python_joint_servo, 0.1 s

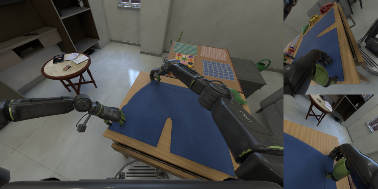R joints 71 13 -75 39 78 -45 -18, 694 -101 789, 5 -5 -100, 79 62 1, 45, tips 15 17 125, 21 77 126, 4 77 125, -12 77 121, -27 80 109. L joints 80 59 -109 117 97 -36 -44, 348 147 779, 3 0 -100, 0 100 0, 45, tips 15 -17 124, 21 -77 125, 4 -77 125, -12 -78 122, -28 -79 109. Torso joints 371. Base. Head 0 50. Camera 101 1 1336, 64 0 -77, 0 -100 0
right.servo_j([1.243, 0.228, -1.316, 0.675, 1.360, -0.781, -0.318])
right.gripper.move(0.045)
right.move_thumb(0.015, 0.017, 0.125)
right.move_index(0.021, 0.077, 0.126)
right.move_middle(0.004, 0.077, 0.125)
right.move_ring(-0.012, 0.077, 0.121)
right.move_little(-0.027, 0.080, 0.109)
left.servo_j([1.393, 1.030, -1.908, 2.049, 1.686, -0.634, -0.763])
left.gripper.move(0.045)
left.move_thumb(0.015, -0.017, 0.124)
left.move_index(0.021, -0.077, 0.125)
left.move_middle(0.004, -0.077, 0.125)
left.move_ring(-0.012, -0.078, 0.122)
left.move_little(-0.028, -0.079, 0.109)
torso.move(0.371)
base.move(0.000, 0.000, 0.000)
head.move(0.000, 0.871)

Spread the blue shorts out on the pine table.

right.servo_j([1.237, 0.227, -1.315, 0.672, 1.359, -0.776, -0.321])
right.move_thumb(0.015, 0.016, 0.125)
right.move_ring(-0.012, 0.078, 0.121)
right.move_little(-0.028, 0.079, 0.110)
left.servo_j([1.386, 1.026, -1.909, 2.044, 1.682, -0.628, -0.765])
left.move_thumb(0.015, -0.016, 0.124)
left.move_index(0.021, -0.076, 0.125)
